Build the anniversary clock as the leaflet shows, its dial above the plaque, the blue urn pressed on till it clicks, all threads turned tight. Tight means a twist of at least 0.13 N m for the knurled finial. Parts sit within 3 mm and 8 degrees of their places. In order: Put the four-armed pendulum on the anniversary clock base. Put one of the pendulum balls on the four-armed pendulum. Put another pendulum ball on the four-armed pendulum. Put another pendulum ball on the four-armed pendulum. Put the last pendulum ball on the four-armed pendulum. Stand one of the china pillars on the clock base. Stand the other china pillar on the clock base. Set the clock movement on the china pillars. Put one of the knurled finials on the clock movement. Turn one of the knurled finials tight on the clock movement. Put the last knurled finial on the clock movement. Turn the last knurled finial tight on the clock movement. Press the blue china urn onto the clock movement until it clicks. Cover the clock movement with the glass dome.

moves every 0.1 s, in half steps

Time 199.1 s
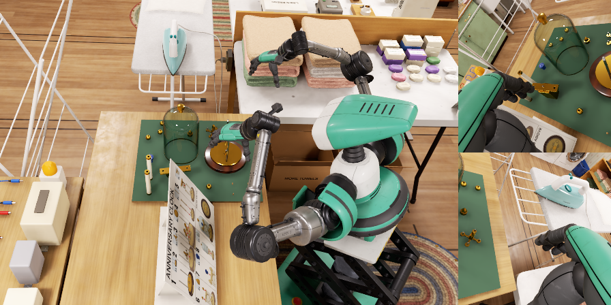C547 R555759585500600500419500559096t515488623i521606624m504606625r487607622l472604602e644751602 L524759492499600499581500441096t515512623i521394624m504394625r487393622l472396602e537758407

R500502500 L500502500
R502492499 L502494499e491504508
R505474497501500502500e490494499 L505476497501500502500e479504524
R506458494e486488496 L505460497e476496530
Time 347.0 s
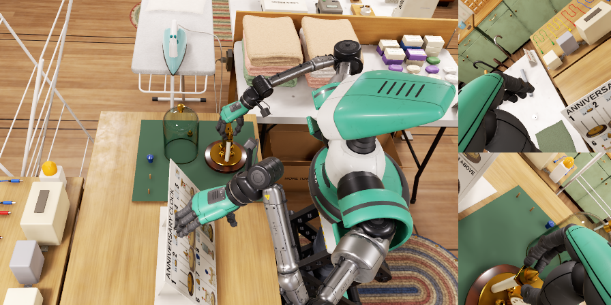C547 R525787537500600499403500474021t513528624i525565626m506563625r490541557l478541552e624726580 L506712390500600499600500504096t515512623i521394624m504394625r487393622l472396602e561725342

Ri499504500m500507500r500499506l500500503
Rm500502500l501499505
Rr500500503
Rm500499500r500500502
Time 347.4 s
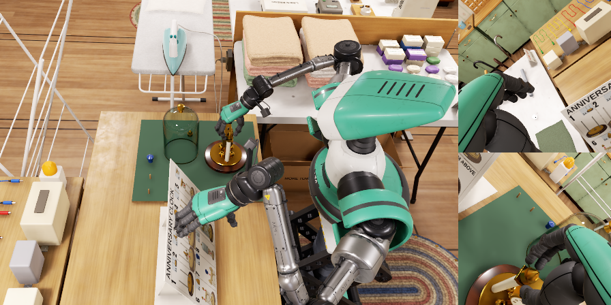C547 R525787537500600499404500474028t514526624i524569626m506569625r490540563l478540557e624726580 L506712390500600499600500504096t515512623i521394624m504394625r487393622l472396602e561725342

Rr500500502l501499502
Rr500500502l500500502
Rr500500502
R502502503500492500500l500500501
R502502503500462500500
R502502503500432500500
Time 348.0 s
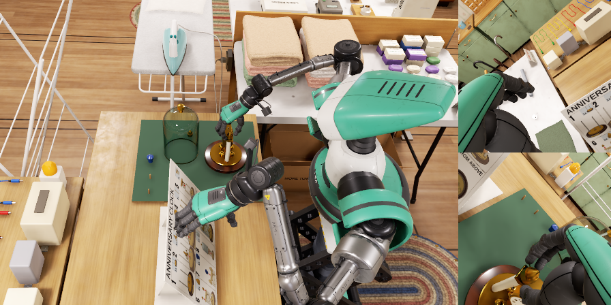C547 R525787537500600500407500462028t514526624i524569626m506568625r490540566l479539560e624726580 L506712390500600499600500504096t515512623i521394624m504394625r487393622l472396602e561725342

R500502503500416500500
R500502503500410500500
R498502501498402501500
R500502500498396501500
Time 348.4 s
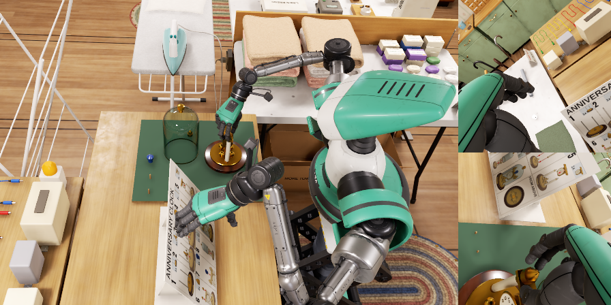C547 R525787537500600500442501418028t514526624i524569626m506568625r490540566l479539560e613726582 L506712390500600499600500504096t515512623i521394624m504394625r487393622l472396602e561725342

R502502499498390501500
R501502502500388500500
R501502502500388500500
R501502502500388500500
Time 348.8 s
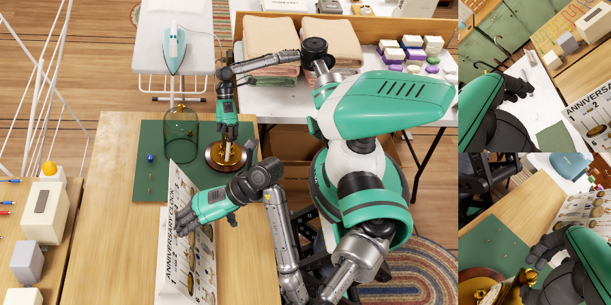C547 R525787537500600499530499405028t514526624i524569626m506568625r490540566l479539560e593727583 L506712390500600499600500504096t515512623i521394624m504394625r487393622l472396602e561725342

R503504500503388500500
R503504500503388500500e415496477
R501504502503388500500
R501502504503388500500
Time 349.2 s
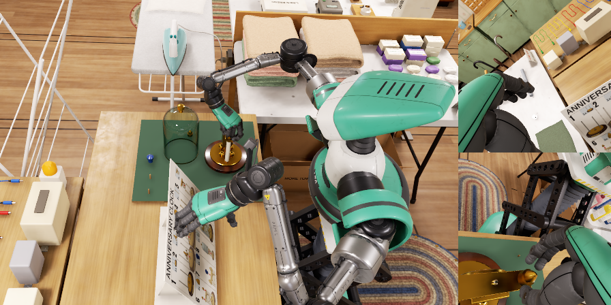C547 R525787537499600499586500450028t514526624i524569626m506568625r490540566l479539560e575727578 L506712390500600499600500504096t515512623i521394624m504394625r487393622l472396602e561725342

R502504503503388500500t501502500i500495499m500497500
R502504503503388500500t501504500i500493499m500496500e462492481
R501502502501398502500m500495500e476482487
R501502502501438502500t500503500i500496500m500495500
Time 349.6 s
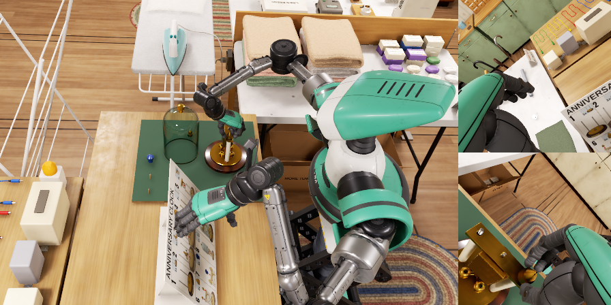C547 R524787537500600499596500529021t515528624i524563625m506565625r490540566l479539560e567725574 L506711390500600499600500504096t515512623i521394624m504394625r487393622l472396602e561725342

Rt500503500i500501500m500495500
Rm500495500
R501502502500510500500t500498500m500495500
R502502503500550500500m500495500
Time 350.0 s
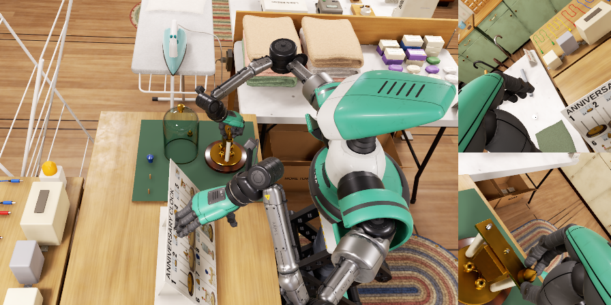C547 R524787537500600500590500544017t515530624i524564625m506559625r490540566l479539560e566725574 L506712390500600499600500504096t515512623i521394624m504394625r487393622l472396602e561725342

R502504503500592500500t500503499i499499500m500499499
R502504503500610500500t501508498i499497499m500498498r500500498l500500498
R501502504500612500500t501512498i499495499m500497498r500500497l501500497e541500520
R501502504498612501500t503512498m500496498
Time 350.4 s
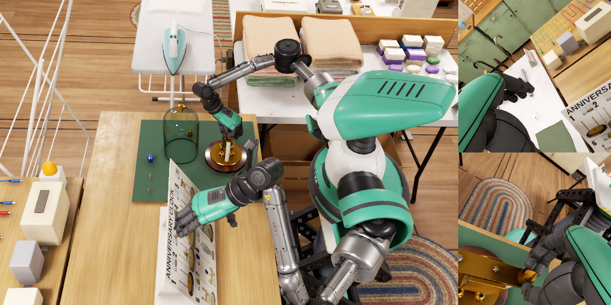C547 R524787537500600500596500471015t513530624i523562625m506558625r490540564l479539558e572726577 L506712390500600499600500504096t515512623i521394624m504394625r487393622l472396602e561725342

R503502505498612501500t504511497i500496499m499495498r500500497l501501497
R506502505497612500500t504511497i499495499m499494498r500500497
R506502505497612500500l501500498
R508502504500612500500m500496499r500500497l500500498
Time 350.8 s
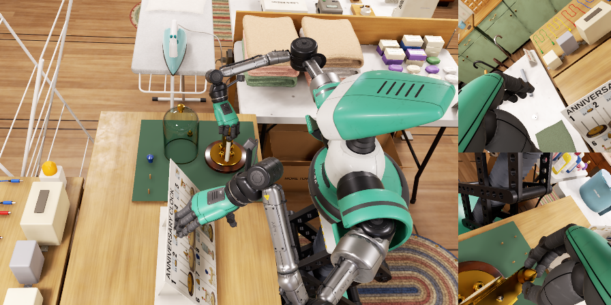C547 R524787537500600500543500410013t513531624i523562625m506557625r490540561l479540555e589727582 L506712390500600499600500504096t515512623i521394624m504394625r487393622l472396602e561725342

R507502503500612500500l500500498e606508508
R507502503498612501500
R510502503498612501500t505512497m500496498r500501498l500501498e607508495
R508502501498608501500e597504488
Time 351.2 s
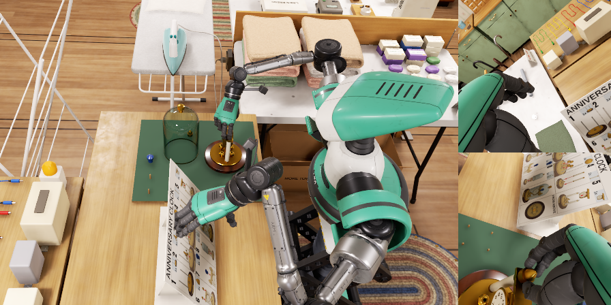C547 R524787537500600500471500404013t513532624i523562625m506558625r490540559l479540553e611728583 L506712390500600499600500504096t515512623i521394624m504394625r487393622l472396602e561725342

R507504500498602501500t505510497i499494498r500501498l500501498
R509504499500594500500
R508502497500588500500e542488490
R506502498500574500500t503506499i500495499m500497499r500501500e525496494
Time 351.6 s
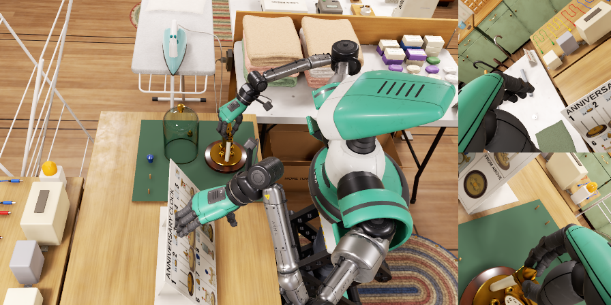C547 R524787538501600500410501456013t514533624i523563625m506558625r490541557l478541551e623727580 L506712390500600499600500504096t515512623i521394624m504394625r487393622l472396602e561725342

R505502497500542503500t501501500i500499500m500499500r500500501
R505502497t500499500i500501500m500501500
Rt500499500i500502500m500502500
Rt500498500i500502500m500502500
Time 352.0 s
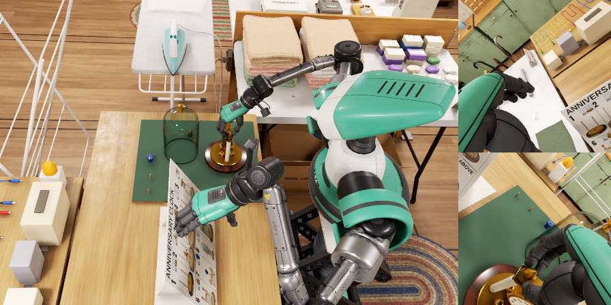C547 R524787538499600499403499474016t513531624i523564625m506560625r490541558l478541551e624726580 L506712390500600499600500504096t515512623i521394624m504394625r487393622l472396602e561725342

Rt500498500i500503500m500502500
Rt501495500i500504500m500508500r500500502l500499501
Rt501496500i500502500m501509500r500498503l500499503
Ri500501500m501508499r500499506
Rt501499500m501502500l501499506
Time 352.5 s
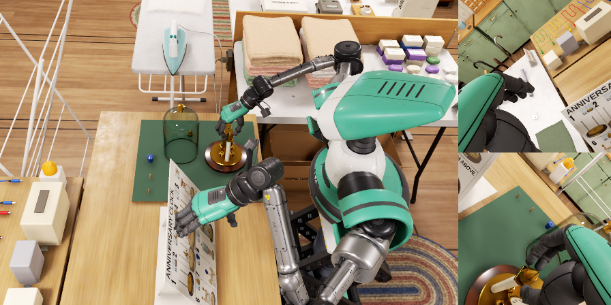C547 R525787537499600500404499474027t514526624i524568625m506569625r491539561l478540554e624726580 L506712390500600499600500504096t515512623i521394624m504394625r487393622l472396602e561725342

Rm500499500
Rr500500502
Rr500500502l500500502
hold
Rl500500501
hold
R501504502
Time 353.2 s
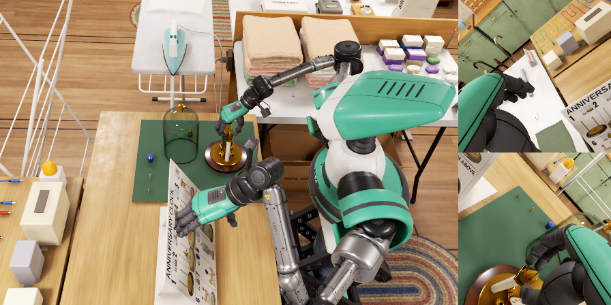C547 R525787537499600500404499473027t515526624i524568625m506568625r490540566l479539559e624726580 L506712390500600499600500504096t515512623i521394624m504394625r487393622l472396602e561725342

R501504502500490500500
R501504502500458497500e489484505
R502504503500430500500
R500502503498416501500
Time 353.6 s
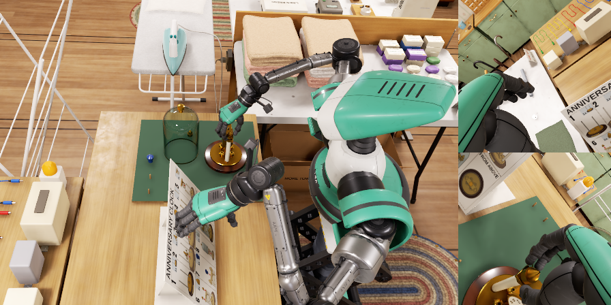C547 R525788537500600500415500448027t515526624i524568625m506568625r490540566l479539559e622724581 L506712390500600499600500504096t515512623i521394624m504394625r487393622l472396602e561725342

R500500503498410501500
R500502500500402500500
R500502500500394500500
R500502500498390501500
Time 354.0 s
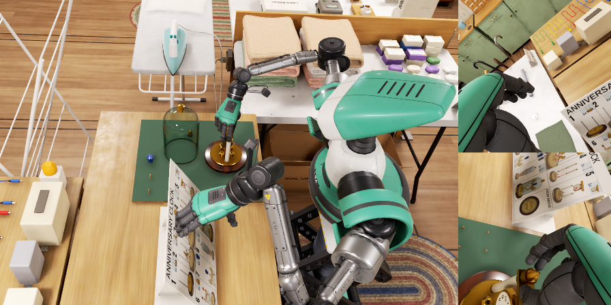C547 R525788537500600500471500404027t515526624i524568625m506568625r490540566l479539559e608726583 L506712390500600499600500504096t515512623i521394624m504394625r487393622l472396602e561725342

R501502502498388501500
R503502500500388500500
R503502500502388499500
R501504502503388500500
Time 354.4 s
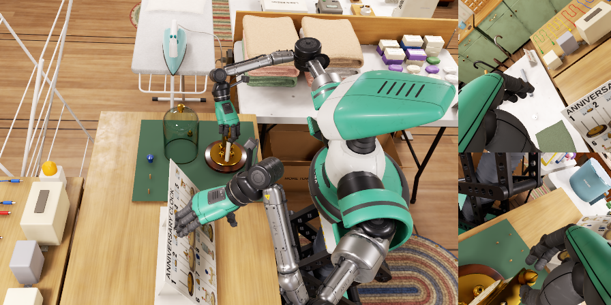C547 R525787537499600499551499414027t515526624i524568625m506568625r490540566l479539559e587728582 L506712390500600499600500504096t515512623i521394624m504394625r487393622l472396602e561725342

R501504502503388500500e414498475
R501502502503388500500
R502502503503388500500e438490475
R504504502503388500500t500503500i500496500m500496500
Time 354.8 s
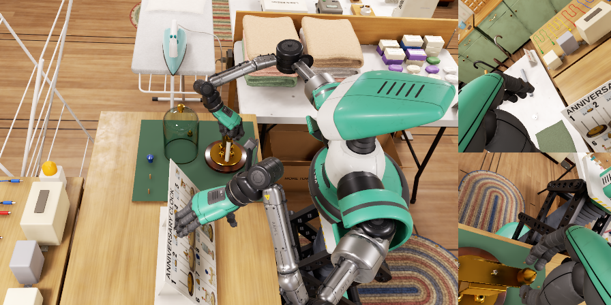C547 R524787537499600499596500470027t515526624i524568625m506568625r490540566l479539559e571727577 L506712390500600499600500504096t515512623i521394624m504394625r487393622l472396602e561725342

R502502503503386500500t500504500i500495500m500495500
R502502503503400500500i500495500m500495500e476488487
R502502503503444500500t500503500i500495500m500495500
R502502503501482502500t500503500i500495500m500495500
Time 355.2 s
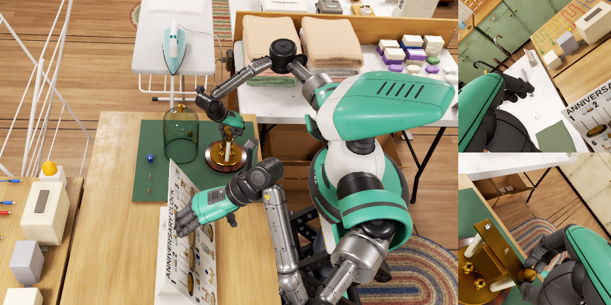C547 R525787537500600500589500545018t515530624i524563626m506562625r490540566l479539559e566725574 L506712390500600499600500504096t515512623i521394624m504394625r487393622l472396602e561725342

R501504502500498500500t500503500i500494500m500495500
R500504503500514500500t500498500i500499499m500495500
R500504503500556500500m500497500
R501504502500594500500t501505499i499495499m500498499
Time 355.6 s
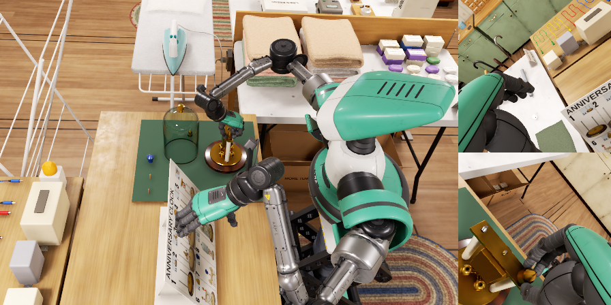C547 R525787537500600500593500538016t514529624i524561626m506559626r490540566l479539559e567726574 L506711390500600499600500504096t515512623i521394624m504394625r487393622l472396602e561725342

R500504503500610500500t502511498i499493499m500497498r500501498l500500498e534500517
R501502504498612501500t502514497i499491498m500495497r500500497
R502502503498612501500l501500497
R502502503500612500500i498491497r500500497
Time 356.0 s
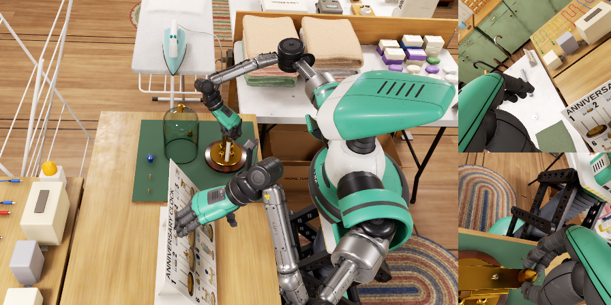C547 R524788537500600500586500450013t514531624i525560626m506558625r491540563l479539557e576726578 L506712390500600499600500504096t515512623i521394624m504394625r487393622l472396602e561725342

R502502503500612500500r500500497l501501498
R503502505498612501500l500500498
R505502504498612501500r500500497l500500498
R505502504498612501500e607506510
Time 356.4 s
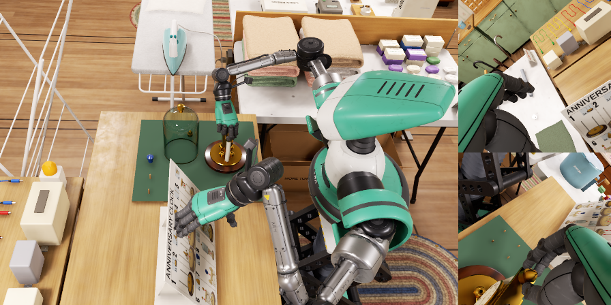C547 R524788537500600500530500405013t513531624i524559626m507558625r491540561l479540555e594727583 L506712390500600499600500504096t515512623i521394624m504394625r487393622l472396602e561725342

R505502504498612501500t505512497r499501497l500501498
R505502504500610500500e604506495
R507502503501606502500
R507502503501602502500r500501499l500501498e578496486
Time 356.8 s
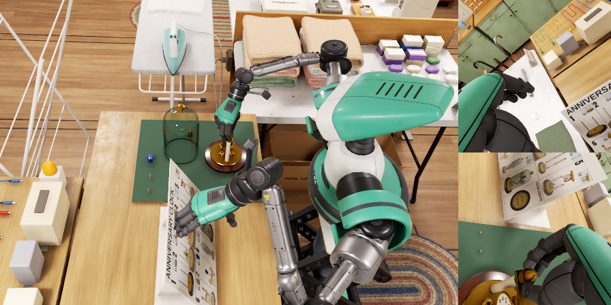C547 R524788537501600500450500413013t513531624i524560626m506558625r490541558l479540553e615728582 L506712390500600499600500504096t515512623i521394624m504394625r487393622l472396602e561725342

R507502503501594502500
R507502500500586500500
R507502500500570500500t503507498i499494498m500496498
R504502499501538502500t500501500i500499500m500499500l500500501
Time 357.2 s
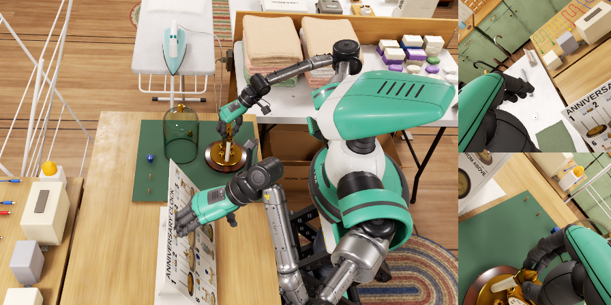C547 R524788537501600499405500469013t514532624i525560626m506559625r490541557l478541551e623726580 L506712390500600499600500504096t515512623i521394624m504394625r487393622l472396602e561725342

Rt500499500i500501500m500501500
Rt500498500i500502500m500502500
Rt501498500i499502500m500502500
Rt500497500i499502500m500502500
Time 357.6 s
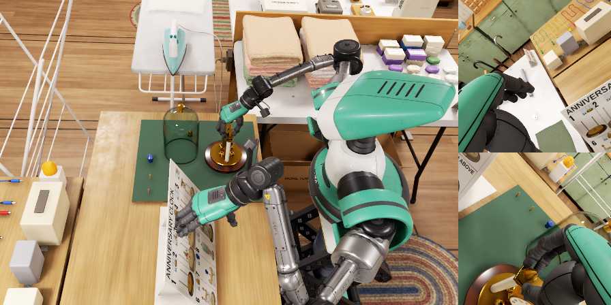C547 R524788537500600500403500474018t513529624i525563626m506561626r490541557l478541552e624725580 L506712390500600499600500504096t515512623i521394624m504394625r487393622l472396602e561725342

R503502500t501495500i500507499m500508499r500499502l501499502
Rt501497500i500506499m500508499l501498503
Ri500504499m500507499r500499506l500499502
Rt501500500m500501500r500500504l500499505
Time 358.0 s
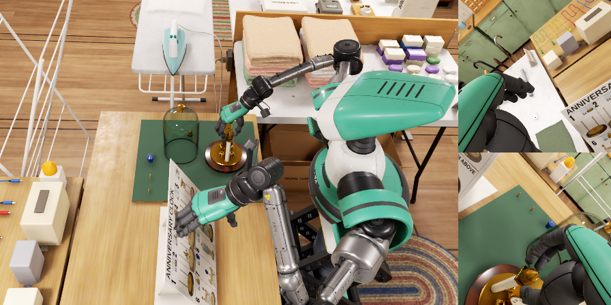C547 R525788537500600500404500474028t514526624i524569625m506569625r490540560l478540554e624725580 L506712390500600499600500504096t515512623i521394624m504394625r487393622l472396602e561725342

Rr500500503
Rr500500502
Ri500499500r500500502l501500502
Rr500500502
Rr500500502
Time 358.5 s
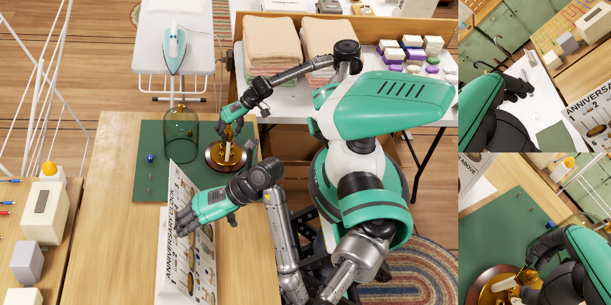C547 R525788537500600500404500474028t515526624i524568625m506568625r490540564l479539559e624725580 L506712390500600499600500504096t515512623i521394624m504394625r487393622l472396602e561725342

hold
hold
R502504503500486500500
R502504503500456500500
R502504503500430500500
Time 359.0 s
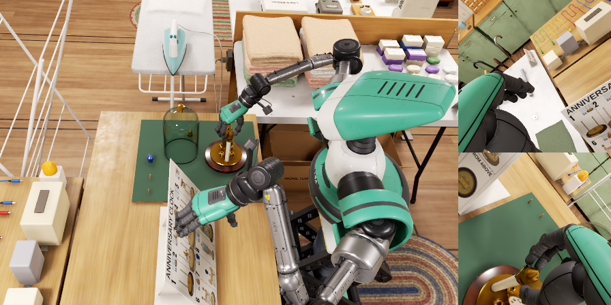C547 R525788537500600500412501453027t515526624i524567625m506568625r490540566l479539559e623725580 L506712390500600499600500504096t515512623i521394624m504394625r487393622l472396602e561725342

R500502503498416501500
R500502503498406501500
R500502500498400501500
R500502500500394500500
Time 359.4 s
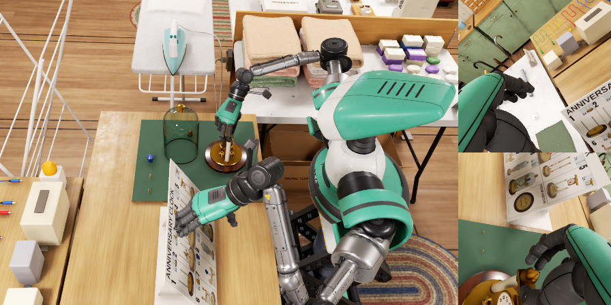C547 R525788537500600500463500407027t515526624i524567625m506568625r490540566l479539559e613726583 L506712390500600499600500504096t515512623i521394624m504394625r487393622l472396602e561725342

R500502500500390500500
R500500500500388500500
R503502500500388500500
R503504500500388500500
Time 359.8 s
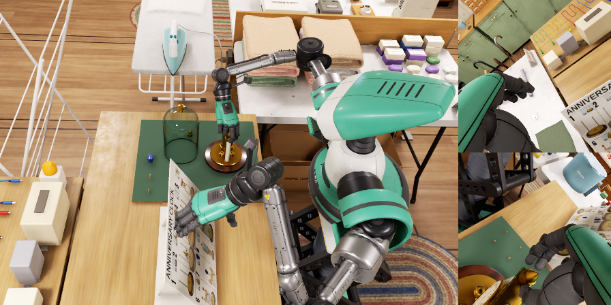C547 R525788537499600499544499410027t515526624i524567625m506568625r490540566l479539559e592727583 L506712390500600499600500504096t515512623i521394624m504394625r487393622l472396602e561725342

R503504500502388499500
R503502500503388500500e414492475
R502502503503388500500
R501502504503388500500
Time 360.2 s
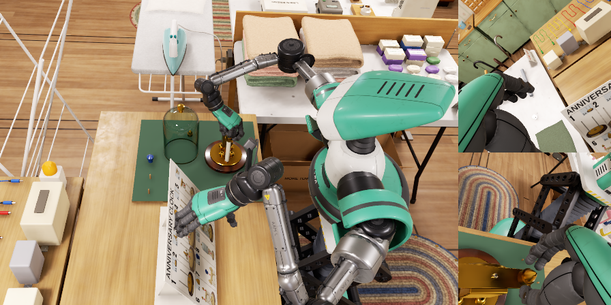C547 R524788537499600499593500462027t515526624i524567625m506568625r490540566l479539559e574727578 L506712390500600499600500504096t515512623i521394624m504394625r487393622l472396602e561725342

R502504503503386500500t500504500i500496500m500496500
R502502503503386500500t500505500
R502502503503406500500i500496500m500496500e476486487
R501504502503448500500t500504500i500496500m500496500
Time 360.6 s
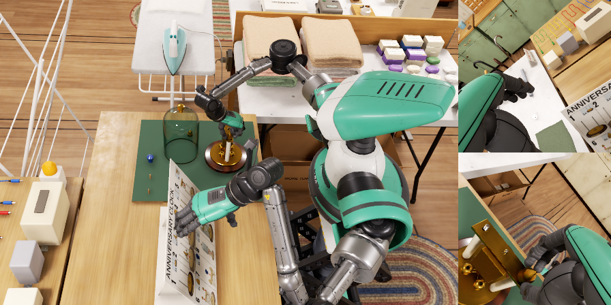C547 R524788537500600499590500544019t515530624i524564625m506564625r490540566l479539559e567726574 L506712390500600499600500504096t515512623i521394624m504394625r487393622l472396602e561725342

Rt500499500i500496500m500496500
Ri499498500m500496500
R502502503500518500500i499501500m500495500
R502502503498560501500m500495500
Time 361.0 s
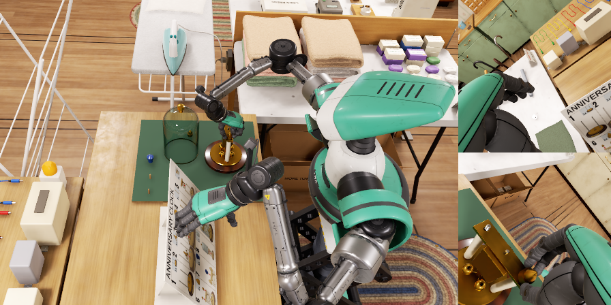C547 R525788537500600500593500536018t515529624i524563626m506559625r490540566l479539559e566725574 L506712390500600499600500504096t515512623i521394624m504394625r487393622l472396602e561725342

R501504502498596501500t500502500i500499500m500500499
R501504502500610500500t501507499i500495499m500499499l500500499
R502502503500612500500t501511497i499493498m499497498r500500497l500500497e544502520
R503502505500612500500t502512496i499494498m499495498
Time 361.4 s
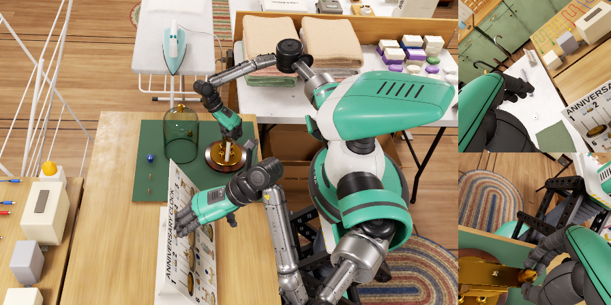C547 R524788537500600500590500457014t513530624i524561625m506559625r490540564l479539558e573727577 L506712390500600499600500504096t515512623i521394624m504394625r487393622l472396602e561725342

R503502505498612501500r500500497
R503502505498612501500t504512497i499494499r500500497l501501498
R505500504498612501500l501501498
R505500504498612501500i499494498r500500497l501501498
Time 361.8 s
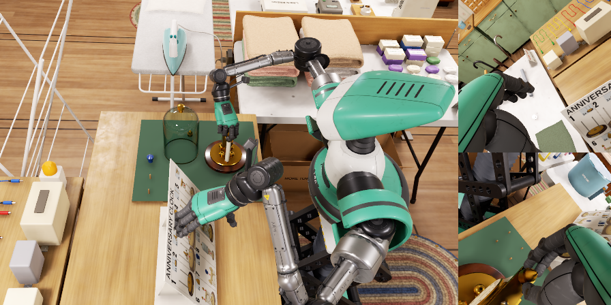C547 R524788537500600500529500404013t513531624i523560626m506558624r490540561l479540555e590727582 L506712390500600499600500504096t515512623i521394624m504394625r487393622l472396602e561725342

R505502504498612501500r500500497l500500498e609504509
R507502503500612500500
R507500503500612500500r500501497l500500498e604508495
R508500501498608501500
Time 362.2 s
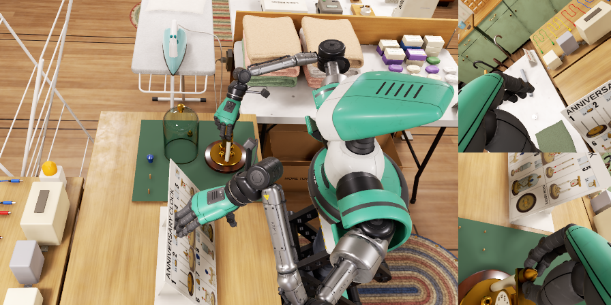C547 R524788537501600501457501410013t513532624i524561625m506558624r491540558l479540553e611728583 L506712390500600499600500504096t515512623i521394624m504394625r487393622l472396602e561725342

R507502500500602503500
R507502500500592500500t505511497i499493498m500495498r499501499l500501499
R507502500500584500500e535492490
R506500498500568503500t503505499i499495499m500497499r500501500
